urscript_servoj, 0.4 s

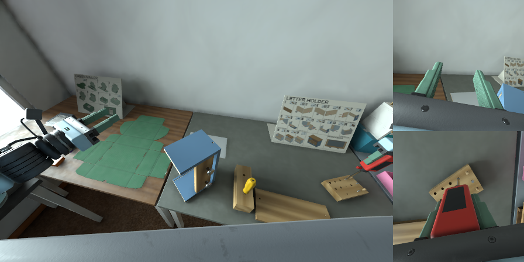R joints 77 68 -61 31 81 -85 -26, 380 -764 949, 0 0 -100, -22 -97 0, 42. L joints 20 75 -16 130 9 -9 65, 477 264 1160, 82 -58 0, -58 -82 1, 52. Torso joints 497. Base. Head -3 45. Camera 122 -3 1425, 71 -4 -70, -5 -100 0
servoj([1.3504, 1.1839, -1.0657, 0.5335, 1.4089, -1.4866, -0.4583]) # right
rq_move(158) # right
servoj([0.3549, 1.3121, -0.2808, 2.2762, 0.1593, -0.1498, 1.1293]) # left
rq_move(135) # left
set_torso([0.497])
set_base([0.000, 0.000, 0.0000])
set_head([-0.0520, 0.7782])

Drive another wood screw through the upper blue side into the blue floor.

servoj([1.3536, 1.1988, -1.0633, 0.5627, 1.4061, -1.4987, -0.4442]) # right
rq_move(181) # right
servoj([0.3486, 1.3144, -0.2711, 2.2787, 0.1588, -0.1494, 1.1319]) # left
